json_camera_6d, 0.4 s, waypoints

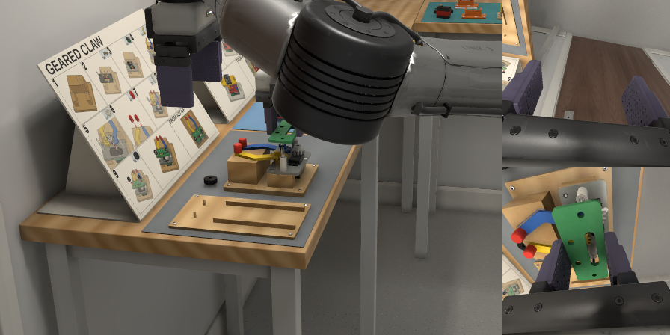R 62 -73 1474, 5 92 39, 96 7 -27, 42. L -71 -102 1011, 4 92 38, -28 38 -88, 94. Camera 605, -4 -92 -38
{"right": {"position": [0.062, -0.073, 1.474], "rotation": [0.274, -0.384, 0.882, 0.961, 0.066, -0.270], "gripper": 0.042}, "left": {"position": [-0.071, -0.102, 1.011], "rotation": [0.960, 0.068, -0.272, -0.277, 0.379, -0.883], "gripper": 0.094}}

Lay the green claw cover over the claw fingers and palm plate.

{"right": {"position": [0.063, -0.070, 1.475], "rotation": [0.271, -0.384, 0.882, 0.961, 0.065, -0.267], "gripper": 0.034}, "left": {"position": [-0.071, -0.102, 1.011], "rotation": [0.960, 0.068, -0.272, -0.277, 0.379, -0.883], "gripper": 0.094}}
